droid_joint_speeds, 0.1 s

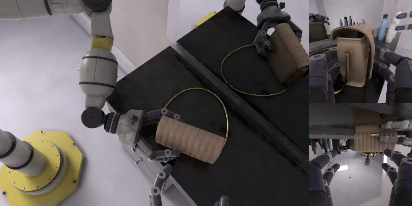R joints 68 37 -65 70 -39 44 16, 967 -131 172, 34 92 -18, -94 35 0, 169, tips 29 -98 235, 29 97 235, -29 97 235, -29 -97 235. L joints 84 22 -113 104 -8 -80 -158, 897 66 58, 99 -6 -14, -6 -100 0, 95, tips 29 63 234, 29 -58 234, -29 -59 234, -29 57 234. Torso joints 592. Camera 863 -272 1018, -7 45 -89, 99 16 0

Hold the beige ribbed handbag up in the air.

[0.00, 0.00, 0.00, 0.00, 0.00, 0.00, 0.00, 0.16, 0.000, 0.000, 0.000, 0.000, 0.000, 0.000, 0.000, 0.000, 0.000, 0.000, 0.000, 0.000, 0.00, 0.00, 0.00, 0.00, 0.00, 0.00, 0.00, 0.57, 0.000, -0.016, 0.000, 0.000, 0.015, 0.000, 0.000, -0.053, 0.000, 0.000, -0.014, 0.000, 0.000]
